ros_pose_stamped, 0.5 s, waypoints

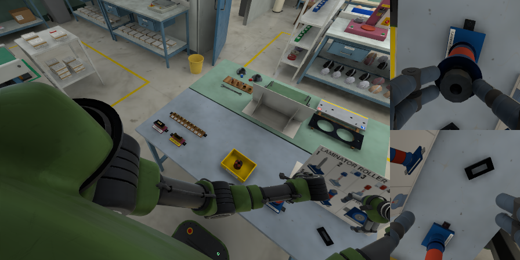R 549 -435 1081, 0 0 -100, -86 -51 0, 86, tips 0 -52 146, 12 51 147, -12 51 147. L 508 -206 1028, -11 0 -99, 99 3 -11, 33, tips 0 27 145, 12 -24 146, -12 -24 147. Base. Camera 95 39 1826, 48 33 -81, 56 -83 0
right_pose: {position: {x: 0.5489, y: -0.4347, z: 1.0808}, orientation: {x: -0.868, y: 0.496, z: 0.001, w: 0.001}}
right_gripper: {position: 0.0861}
right_thumb: {thumb_x: 0.0000, thumb_y: -0.0523, thumb_z: 0.1456}
right_index: {index_x: 0.0115, index_y: 0.0508, index_z: 0.1467}
right_middle: {middle_x: -0.0115, middle_y: 0.0510, middle_z: 0.1468}
left_pose: {position: {x: 0.5083, y: -0.2061, z: 1.0283}, orientation: {x: -0.697, y: -0.715, z: 0.039, w: 0.039}}
left_gripper: {position: 0.0335}
left_thumb: {thumb_x: 0.0000, thumb_y: 0.0267, thumb_z: 0.1454}
left_index: {index_x: 0.0115, index_y: -0.0241, index_z: 0.1463}
left_middle: {middle_x: -0.0115, middle_y: -0.0237, middle_z: 0.1465}
base: {forward: 0.0000, left: 0.0000, turn_left: 0.000}

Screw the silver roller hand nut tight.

right_pose: {position: {x: 0.5489, y: -0.4349, z: 1.0808}, orientation: {x: -0.868, y: 0.496, z: 0.001, w: 0.002}}
right_gripper: {position: 0.0864}
right_thumb: {thumb_x: 0.0000, thumb_y: -0.0514, thumb_z: 0.1459}
right_index: {index_x: 0.0115, index_y: 0.0507, index_z: 0.1465}
right_middle: {middle_x: -0.0115, middle_y: 0.0516, middle_z: 0.1468}
left_pose: {position: {x: 0.5097, y: -0.2062, z: 1.0289}, orientation: {x: -0.128, y: -0.990, z: 0.058, w: 0.004}}
left_gripper: {position: 0.0359}
left_thumb: {thumb_x: 0.0000, thumb_y: 0.0269, thumb_z: 0.1456}
left_index: {index_x: 0.0115, index_y: -0.0262, index_z: 0.1462}
left_middle: {middle_x: -0.0115, middle_y: -0.0260, middle_z: 0.1466}
base: {forward: 0.0001, left: -0.0001, turn_left: 0.000}
